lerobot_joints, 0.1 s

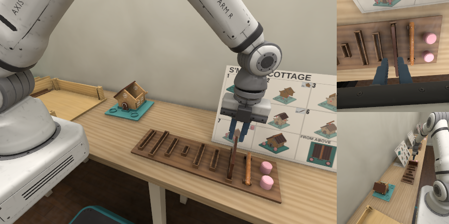R joints 64 42 92 1 47 -64, 316 -530 133, 1 1 -100, -1 -100 -1, 17. Torso joints 544. Camera -109 -502 448, 78 35 -52, 40 -92 -1
{"j1.pos": 64.4, "j2.pos": 42.2, "j3.pos": 91.6, "j4.pos": 0.7, "j5.pos": 46.7, "j6.pos": -64.2, "grip.pos": 16, "t1.pos": 544.3}

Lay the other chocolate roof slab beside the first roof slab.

{"j1.pos": 64.5, "j2.pos": 42.9, "j3.pos": 91.4, "j4.pos": 0.1, "j5.pos": 45.5, "j6.pos": -63.8, "grip.pos": 16, "t1.pos": 544.3}
